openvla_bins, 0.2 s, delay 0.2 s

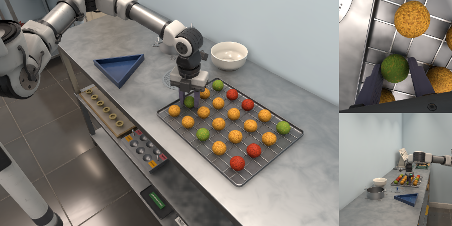R 68 -38 941, 6 72 70, 92 22 -31, 38. Base. Camera 1495, -6 -72 -69

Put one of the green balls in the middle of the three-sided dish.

123 112 118 128 128 128 79 128 128 128
